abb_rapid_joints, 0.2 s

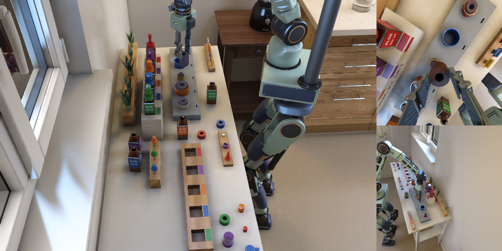R joints -36 21 -40 116 19 49 10, 445 11 167, 0 0 -100, -43 -90 0, 44. Torso joints 404. Base. Camera 106 1361 1067, 16 -70 -69, -97 -23 0
MoveAbsJ [-35.6,21.5,-40.2,116.2,18.5,48.8,10.3], vmax, fine, tool0;
g_MoveTo 44.0;
Set_torso [403.8];
Set_base [0.0,0.0,0.0];

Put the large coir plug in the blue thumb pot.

MoveAbsJ [-27.6,25.8,-39.8,111.6,21.5,50.3,5.9], vmax, fine, tool0;
g_MoveTo 40.4;
